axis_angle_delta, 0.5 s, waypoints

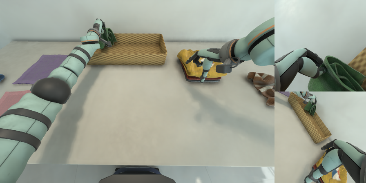R 549 -224 131, 8 2 -100, 95 29 8, 60, tips 12 -10 103, 13 89 104, 5 36 63. L 918 202 128, 82 -2 -57, -57 1 -82, 3, tips 11 -35 102, 18 -49 105, 4 -52 106. Base. Head 0 34. Camera 259 -1 398, 58 0 -81, 0 -100 0

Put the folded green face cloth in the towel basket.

right position: 0.0 0.1 0.0; rotation: -0.38 -0.91 0.15 0.1; gripper: 6.1; thumb: 0.0 0.0 0.0; index: 0.0 0.0 0.0; middle: 0.0 0.0 0.0
left position: -8.1 0.3 -3.2; rotation: 0.04 1.00 0.01 32.9; gripper: 0.1; thumb: 0.4 -1.4 -0.6; index: -0.1 1.2 -0.5; middle: 0.0 0.8 -0.4
base: 0.0 0.0 0.0
head: 0.0 0.1
